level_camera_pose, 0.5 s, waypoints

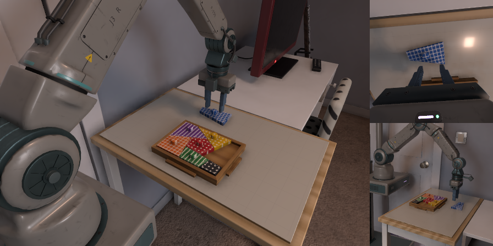R 100 432 710, 0 100 0, 81 0 -58, 42. Camera 501, 0 58 82, 100 0 0
R525608427500600500581500442042

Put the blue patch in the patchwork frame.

R526610435500600500581500442042
